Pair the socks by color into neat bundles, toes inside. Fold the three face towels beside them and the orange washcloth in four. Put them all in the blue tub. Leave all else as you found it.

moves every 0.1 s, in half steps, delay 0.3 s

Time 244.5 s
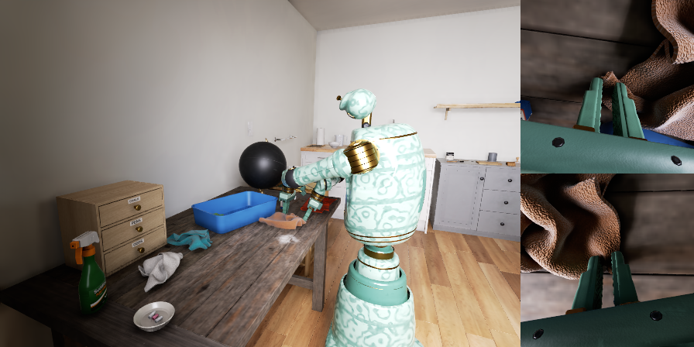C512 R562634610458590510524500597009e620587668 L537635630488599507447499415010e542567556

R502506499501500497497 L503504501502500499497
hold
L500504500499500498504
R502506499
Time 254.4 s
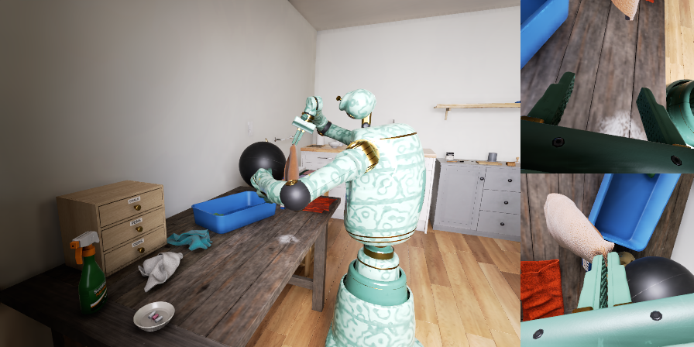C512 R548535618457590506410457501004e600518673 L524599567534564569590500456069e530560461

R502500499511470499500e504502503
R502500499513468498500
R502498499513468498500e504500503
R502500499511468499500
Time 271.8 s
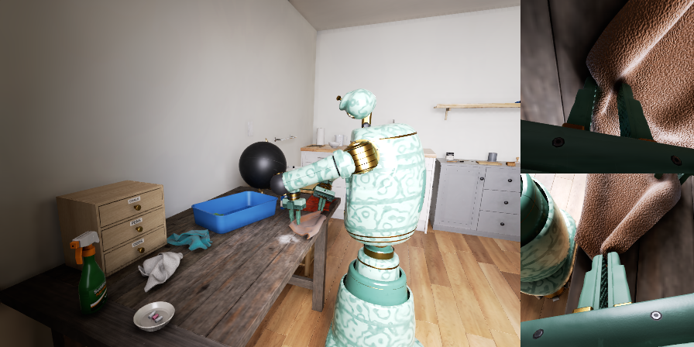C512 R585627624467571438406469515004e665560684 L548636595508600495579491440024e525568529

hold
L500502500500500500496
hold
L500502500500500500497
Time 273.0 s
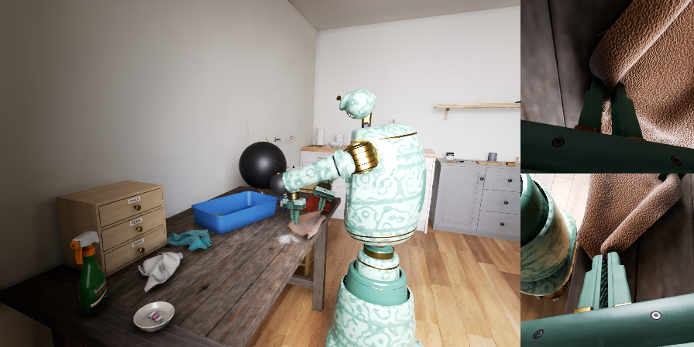C512 R585627624467571438406469515004e665560684 L548636595507600495579491440011e525568529

hold
L499502498501500502497
hold
hold
hold
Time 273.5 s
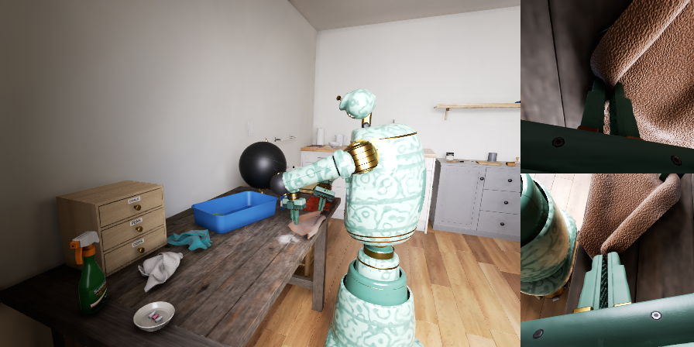C512 R585627624467571438406469515004e665560684 L548636595508600495579491440005e525567529

hold
L499502498500500500505
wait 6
R498494501504502498500 L499496498502498504500
R495488503506506495500 L497486499503496505500
R490478502508508494500 L496472497503496507500
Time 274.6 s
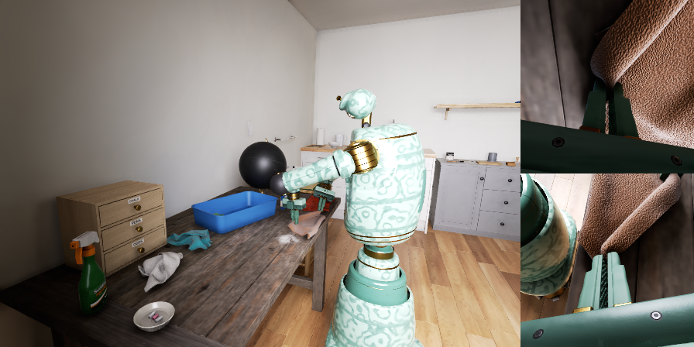C512 R585627624467571438406469515004e665560684 L548636595508600496579491440006e525567529

R486472502510508493500 L496462495503496507500
R484468503510508493500 L495456494503494507500
R482464504509508496500 L495454494503494505500
R480460505510510498500 L496452495504496505500e488474488
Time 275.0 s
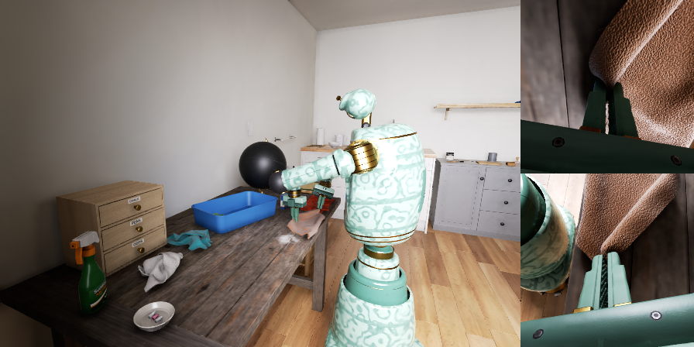C512 R583622625467576444406472518004e664559684 L547630594503600498581497442005e523564528

R478456506513512498500 L496448495507496506500e488476484
R477454507513512498500 L492444493509494505500e485468483
R472450507513512498500 L492442493508494503500e485462483
R470444507513514500500 L489438492508494503500e487460482
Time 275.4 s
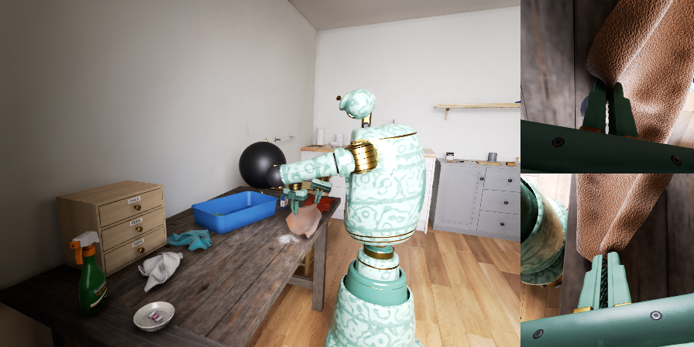C512 R579614626465581453407473523004e661558685 L546620593499600503584503445005e520558525

R472442507513514500500 L489436492508494503500
R472442507513514500500 L489436492507494506500
R471442505513514498500 L489438492507494506500
R474446506513514498500 L489440492508496503500
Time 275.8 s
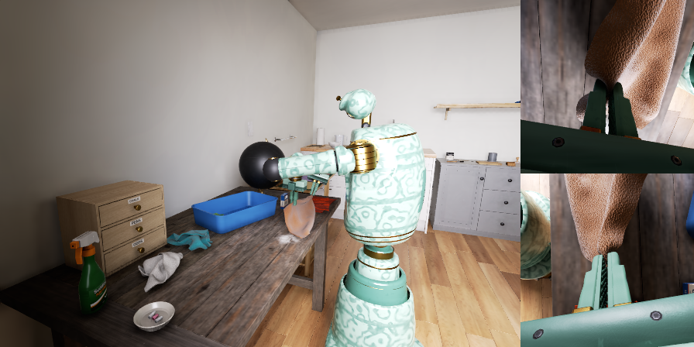C512 R573602628461585464409471530004e655557687 L544606592496599509586508449005e517549521

R476448505513512500500 L489442492508496503500
R478450501511510499500 L492446493506496504500
R480450500509508500500 L493448494506498504500
R481452502507508501500 L493450494506498504500
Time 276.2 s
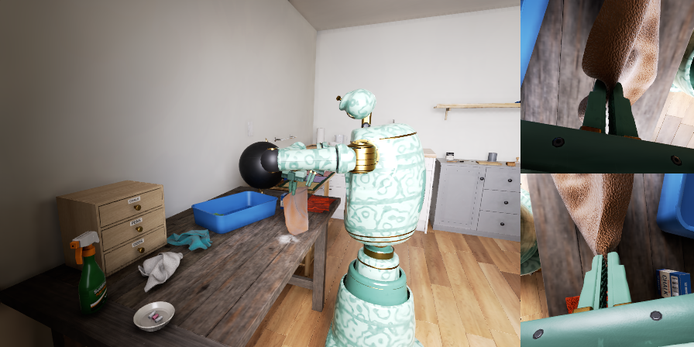C512 R568590629459588477412468536004e644556688 L542593590493599515587514453005e515540517

R482454500506508499500 L493450494506498504500
R482456500506506499500 L493452494506498504500
R483454501506506499500 L493454494508498503500e500478480
R485456501506508499500 L493454494509498505500e500480482
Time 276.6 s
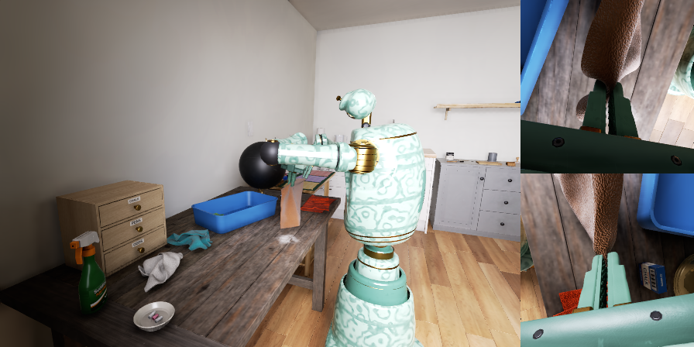C512 R563580629458589484414467539004e634552688 L540582589490598520588518456005e515532513

R484456499509508500500 L493454494506498504500e499482485
R486458498509506500500 L493456494506498504500e502476486
R487458500506508499500 L494458496506498504500e502476486
R488458499506508499500 L494458496506500504500
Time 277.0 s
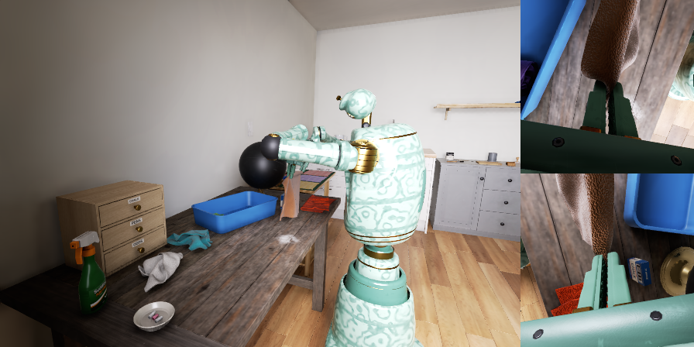C512 R560570629457590491416465542004e625545687 L538572588487596525588523458005e515527510

R490462498506506499500 L494462496506500504500
R493476499504504500500 L496476497505498502500
hold
hold
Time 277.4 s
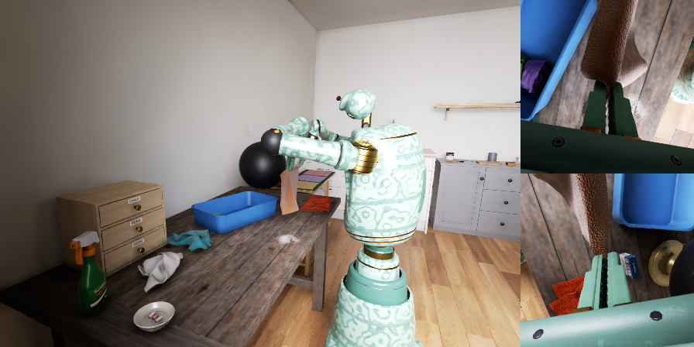C512 R557561629458591497418463544004e619537686 L537563587485594529587527460005e515523507

hold
hold
hold
hold
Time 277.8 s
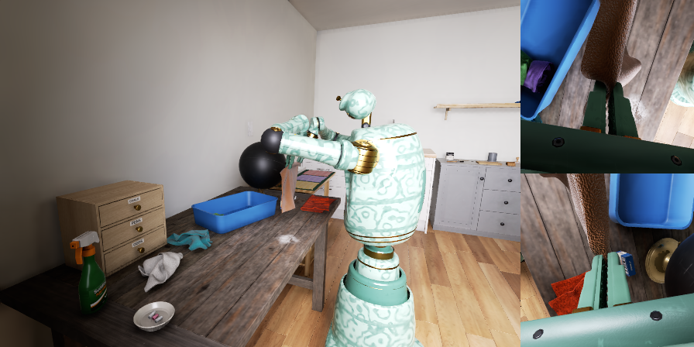C512 R557560629458591498418463545004e618536686 L537562587484594530588527460005e515522506

hold
hold
hold
hold
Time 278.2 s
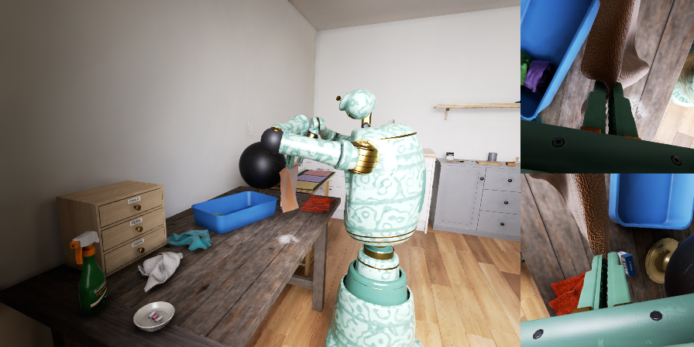C512 R557560629458591498418463545004e618536686 L537562587484594530588527460005e515522506

hold
hold
hold
hold
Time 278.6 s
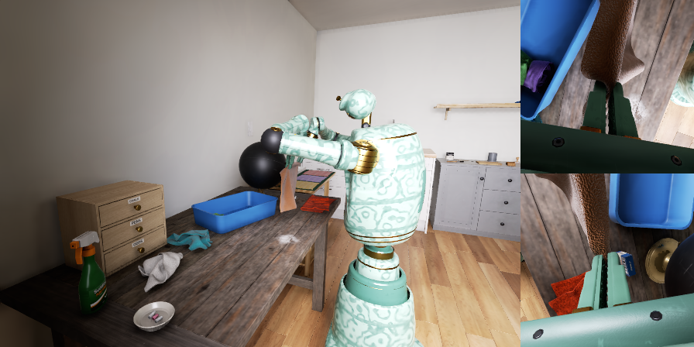C512 R557560629458591498418463545004e618536686 L537562587484594530588527460005e515522506

B500504500
B500513500
B500522500
B500531500
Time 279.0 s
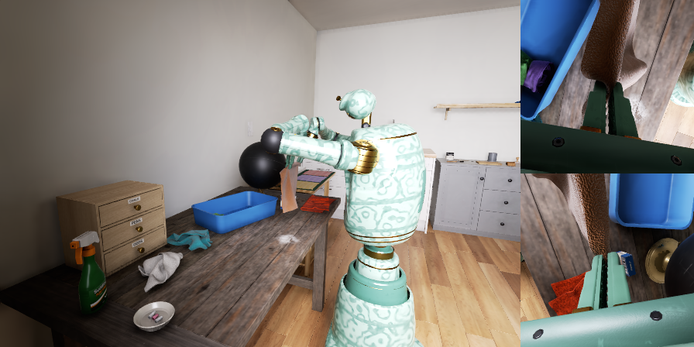C512 R557561629458591497418463545004e618536685 L536562587484594530588527460005e515522506

B500539500
B500546499
B500552499
B500557500
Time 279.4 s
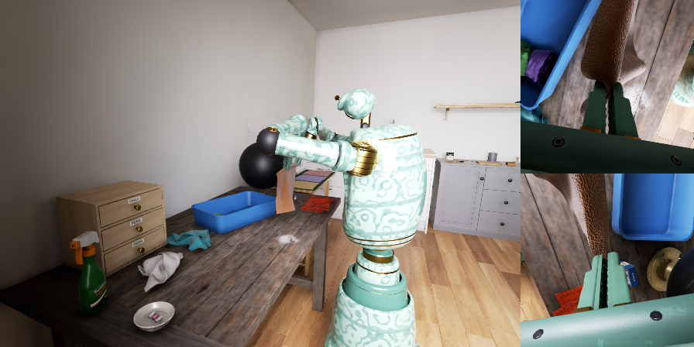C512 R551561617458591497418463545004e613536673 L531562575484594530588527460005e509522494

B500560500
B500561500
B500561500
B500558499
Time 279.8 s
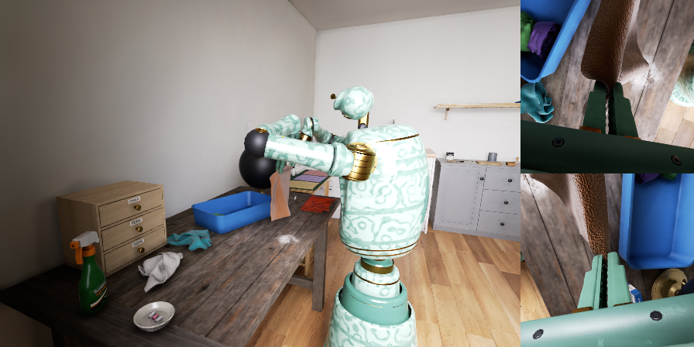C512 R540560595458591498418463545004e602536652 L520562553484594530588527460005e499522472

B500555499
B500551500
B500544500
B500536500
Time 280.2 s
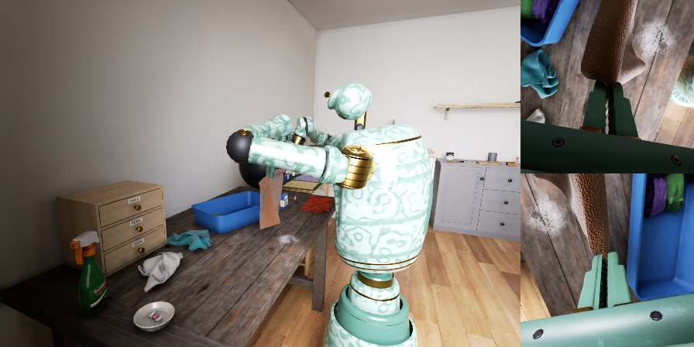C512 R529560572458591498419463545004e591536629 L509562530484594530588527460005e488522450

B500527500
B500518500
B500508500
hold
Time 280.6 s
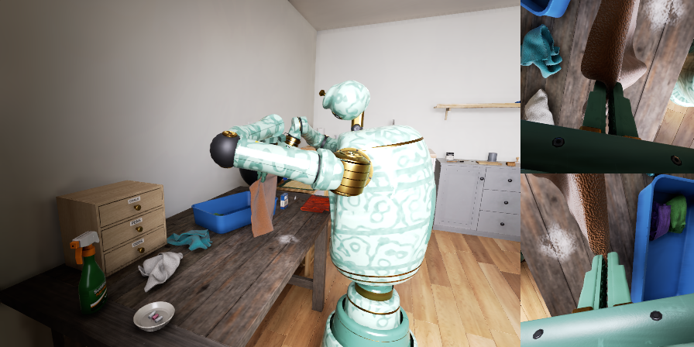C512 R522560557458591498419463545004e584536614 L502562516485594531588527460005e481522435

hold
hold
hold
R478502510 L478502510496500502500
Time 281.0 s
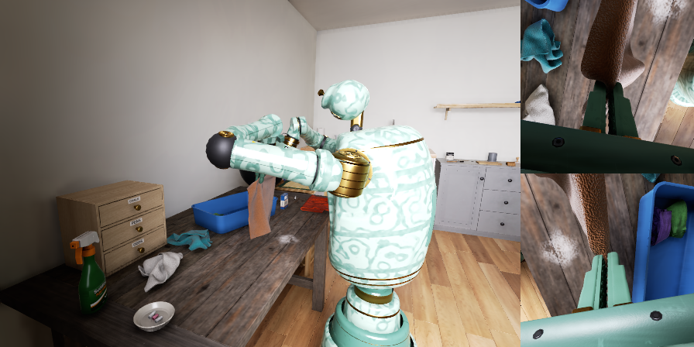C512 R522560556458591498419463545004e583536612 L501562514484594530588527460005e480522433

R458504522501500497500 L458504522493498503500
R449506529 L448506529491498504500
R449506527 L447504528491498504500
R450504526500500500500 L449504524491498504500
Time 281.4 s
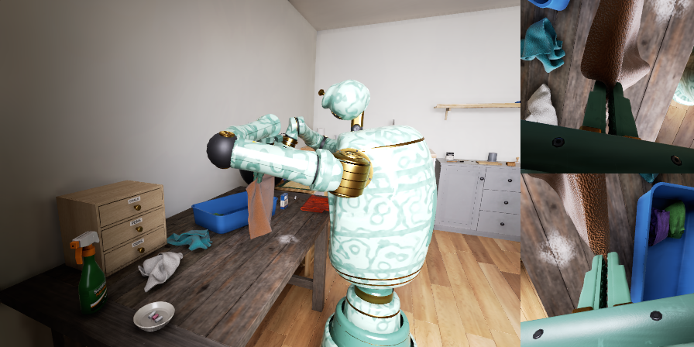C512 R517561558459591498418464545004e582537612 L497563516484595527588527460005e480523435

R450506526501500497500 L449504524492498506500
R449506529 L449504527494500505500
R449506527 L447504528493500503500
R450504526500502500500 L449504527491498504500
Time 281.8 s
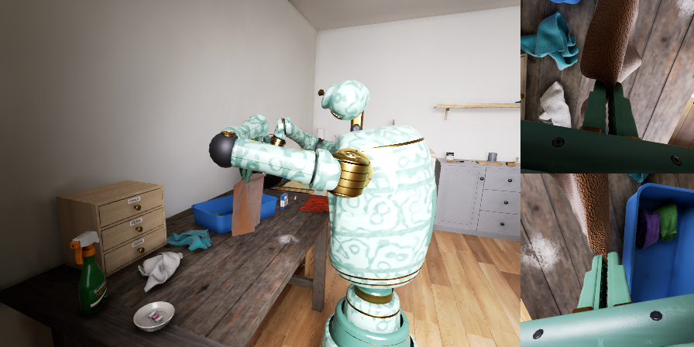C512 R506562564461592498417466544004e577540610 L485564522481596520587526459005e480523442

R450504526 L449504527492498506500
R449504527501500497500e469514482 L449504527492498506500
R452504525 L452504525494498505500
R472502516 L472502516495500504500
